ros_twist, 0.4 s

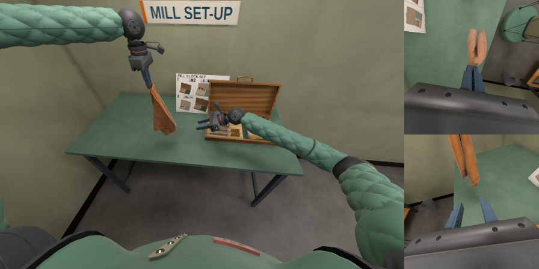R 693 51 1062, 9 90 -43, 100 -9 0, 40. L 723 283 1288, 0 0 -100, -100 5 1, 3. Base. Head 3 47. Camera 144 6 1585, 67 4 -74, 5 -100 0

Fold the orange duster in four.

right_twist: {linear: {x: 0.000, y: 0.000, z: 0.000}, angular: {x: 0.00, y: 0.00, z: 0.00}}
right_gripper: {position: 0.040}
left_twist: {linear: {x: 0.000, y: 0.000, z: 0.000}, angular: {x: 0.00, y: 0.00, z: 0.00}}
left_gripper: {position: 0.001}
cmd_vel: {linear: {x: 0.000, y: 0.000}, angular: {z: 0.000}}
head: {pan: 0.00, tilt: 0.00}
